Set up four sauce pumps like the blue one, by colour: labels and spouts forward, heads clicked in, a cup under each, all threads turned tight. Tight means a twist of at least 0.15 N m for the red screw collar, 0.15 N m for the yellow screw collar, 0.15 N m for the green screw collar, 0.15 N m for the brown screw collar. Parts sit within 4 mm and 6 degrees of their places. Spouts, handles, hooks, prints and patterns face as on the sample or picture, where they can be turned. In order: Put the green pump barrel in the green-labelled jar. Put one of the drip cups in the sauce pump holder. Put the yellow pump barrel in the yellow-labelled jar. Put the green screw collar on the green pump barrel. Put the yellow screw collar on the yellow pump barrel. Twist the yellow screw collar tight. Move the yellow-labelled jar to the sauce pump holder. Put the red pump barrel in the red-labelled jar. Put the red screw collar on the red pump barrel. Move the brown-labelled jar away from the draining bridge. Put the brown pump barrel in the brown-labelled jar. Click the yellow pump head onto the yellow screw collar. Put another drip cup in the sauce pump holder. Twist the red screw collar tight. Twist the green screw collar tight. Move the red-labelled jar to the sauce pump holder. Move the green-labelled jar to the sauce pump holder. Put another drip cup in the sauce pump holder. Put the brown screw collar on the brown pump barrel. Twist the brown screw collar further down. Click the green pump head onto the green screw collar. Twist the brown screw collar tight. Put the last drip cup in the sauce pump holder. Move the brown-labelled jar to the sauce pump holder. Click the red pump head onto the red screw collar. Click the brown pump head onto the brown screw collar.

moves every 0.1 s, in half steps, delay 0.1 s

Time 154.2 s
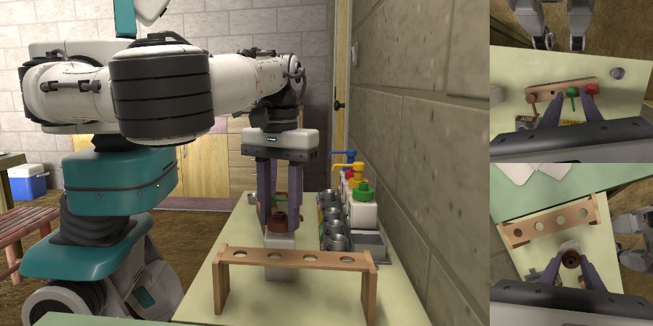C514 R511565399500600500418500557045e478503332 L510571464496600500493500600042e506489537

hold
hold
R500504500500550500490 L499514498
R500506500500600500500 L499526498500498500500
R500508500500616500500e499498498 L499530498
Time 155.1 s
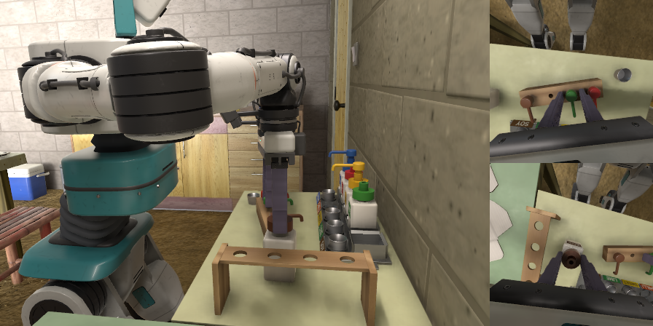C514 R511565399500600500518500598045e478502332 L510577463496600500492500600030e507492536

R499510498500618500500
R499510498498618501500e502498499
R501510497501618502500e500496500
R499510498501618502500
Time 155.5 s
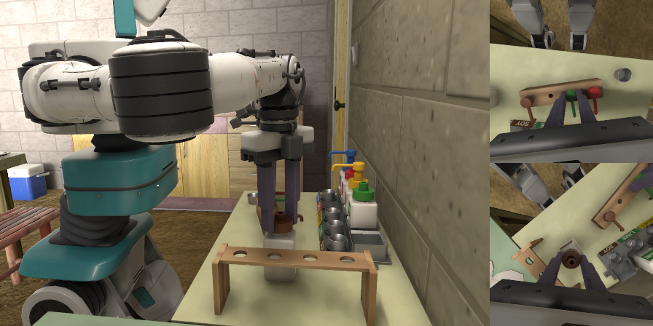C514 R511566400500600500588500548045e478502332 L510577463496600500492500600026e507492536

R499510496500618500500
R499510496498618501500
R499510498499618503500e502502499 L500496500
R499510498501618502500e499500498 L502474499
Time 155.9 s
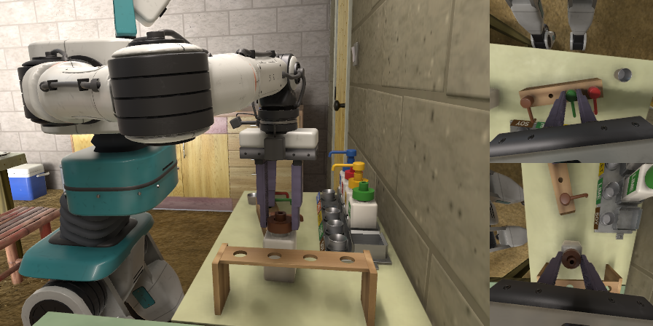C514 R511566400500600500592500461045e478503332 L510577463496600500492500600026e507492536

R497510497501618502500e499500496 L502446499
R497510499501616502500e499502498 L505422496
R497510499501616502500e499504498 L511410495500508500500
R497510499501618502500e499504498 L522418489498546501500
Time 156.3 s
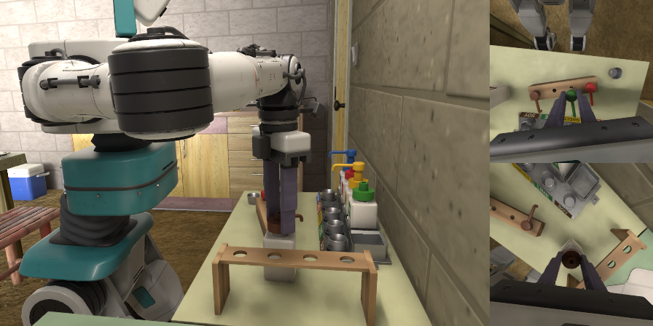C514 R511566399500600500528500404045e478502332 L511564463496600500493500600026e506487537

R497510499501618502500e499504498 L531434484497588499500
R497510499501618502500e499504498 L543450476497608499500
R497510499500618500500e499502496 L554460471496610499500
R497510499500618500500e499502496 L561474468496610499500
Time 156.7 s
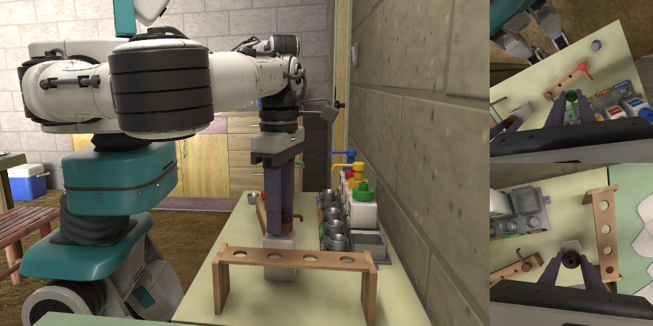C514 R511566399500600500442500418045e478502332 L518550459496600500556502583026e506482534

R498510501501618502500e499504496 L565486467495612497500
R498508501501616502500e497502499 L567492465497612497500e506508477
R498506501500608500500e497500499 L568494464497610497500e513516448
R498504501500568500500 L568492464499610496500e511516442
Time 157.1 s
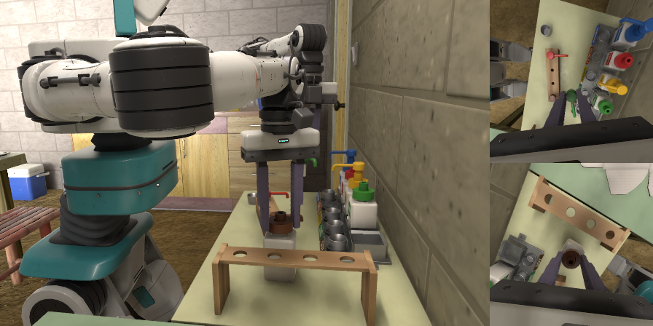C514 R511566399500600500400500492045e478501332 L533547452497600500599503513026e509484524

R500504500500524500500 L567494465497612497500e509510441
L565494467497610497500
L563494468497606497500
L561494468499604496500
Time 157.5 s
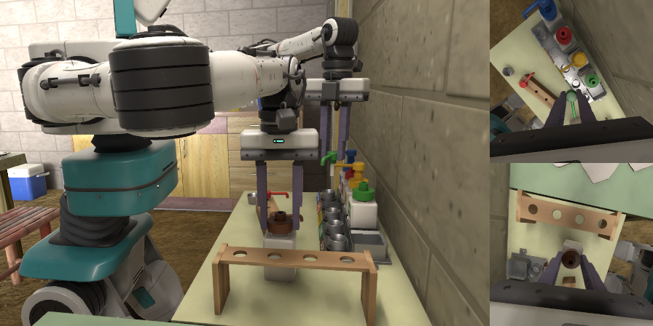C514 R511566399500600500401500512045e478501332 L547545444498600500576502435026e511487511

L560494469499602496500
L551496474499604496500
R500504500502500499513 L538498482499608496500
L524498489499578496500
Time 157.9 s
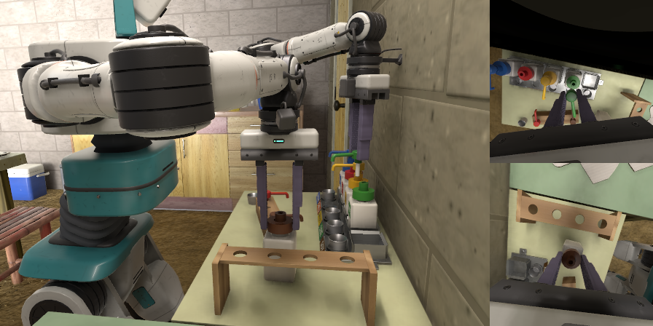C514 R511566399500600500401500512045e478501332 L558544439498600500517500402026e510488495

R500504500500500500500 L511498495499532498500
hold
hold
hold
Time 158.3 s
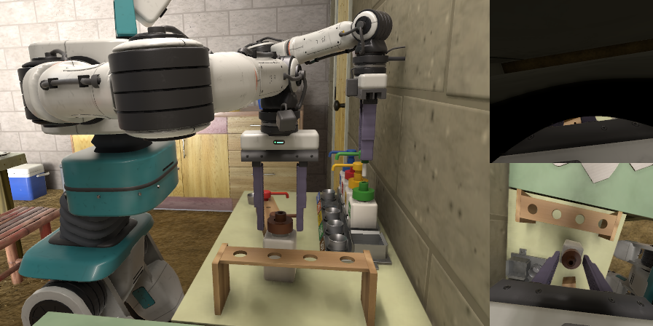C514 R511566399500600500401500513058e478501332 L561544437500600500482500402026e510488491

R498500501500452500500 L500510500
R500498500500402500500 L500522500
R500498500500384500500 L500526500
R501498502500384500500e499498498 L500524500
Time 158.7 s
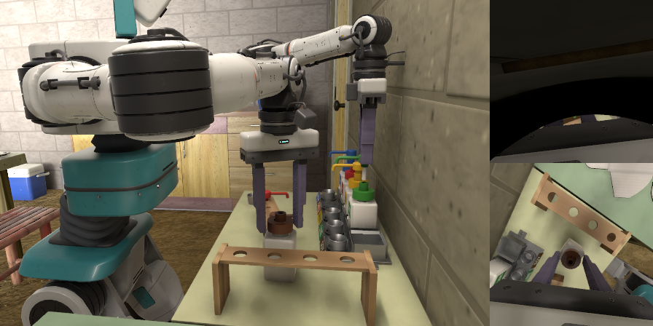C514 R511566399500600500406500466058e478502332 L561547437500600500483500402026e510489491

R500500500500384500500 L499526498
R500500500500384500500 L499530498
R500500500500384500500e500500500 L500532500
R502500499500384500500 L500542500
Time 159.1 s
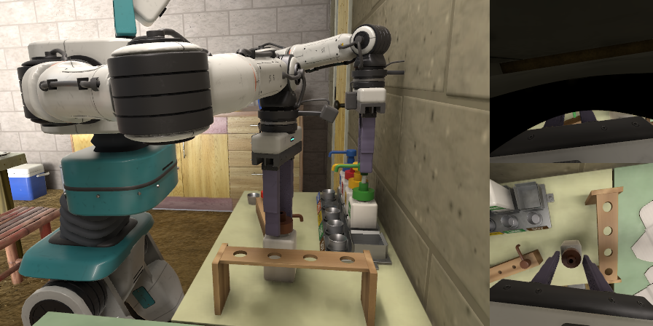C514 R510566399500600500468500405058e478502332 L561551437500600500483500402026e510492492

R502500499500384500500 L500544500
R504502499500384500500e503502501 L502554499
R504504499500384500500 L502552499
R502502499500384500500
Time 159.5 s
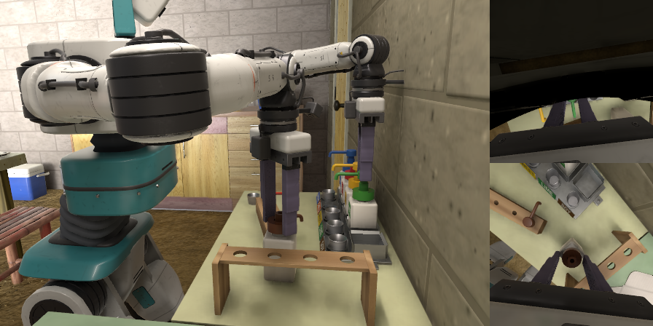C514 R510566399500600500553500415058e478503332 L561555437500600500483500402026e511494493

R504502499500384500500e503498501
R506500500500384500500
R504500501500384500500
R502502499500382500500
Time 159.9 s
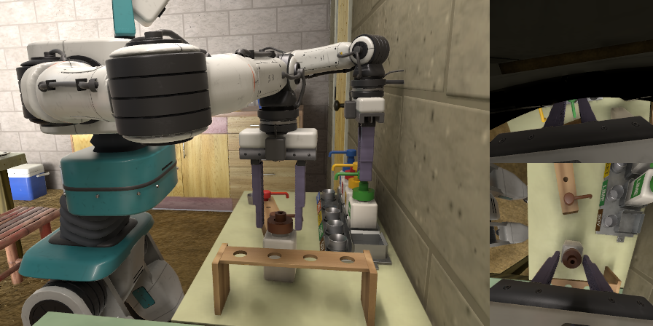C514 R510566400500600500599500488058e478503332 L561555437501600500483500402026e511494493

R504502499500382500500e499496498
R504502499500384500500
R504502499500384500500
R504502499500384500500
